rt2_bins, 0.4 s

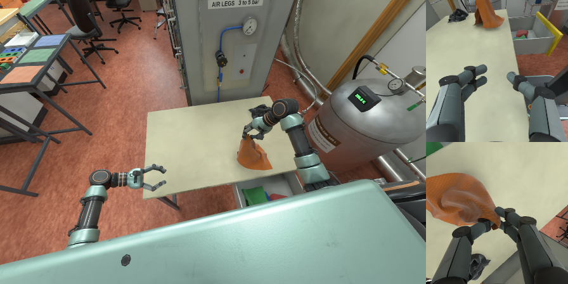R 481 -262 951, 17 37 -91, 44 80 41, 0, tips 0 -8 146, 12 4 148, -12 1 146. L 392 172 872, 4 -88 -47, -99 2 -14, 34, tips 0 26 145, 12 -25 146, -12 -25 146. Base. Head -12 58. Camera 120 -15 1548, 52 -11 -85, -21 -98 0

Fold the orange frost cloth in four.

0 120 168 147 157 148 88 255 128 128 128 128 128 128 128 128 128 128 128 128 128 128 128 186 128 128 128 128 128 128 128 128 128 128 128 128 128 128
